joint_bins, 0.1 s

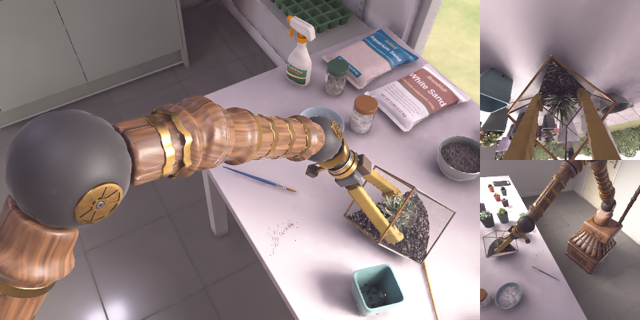R joints 4 42 89 121 -38 -83, 1081 -238 84, 35 -55 -76, 84 55 -1, 96. Camera 459 -363 1029, 41 43 -80, 70 -71 -2

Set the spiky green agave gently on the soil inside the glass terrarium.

128 128 128 128 128 128 203
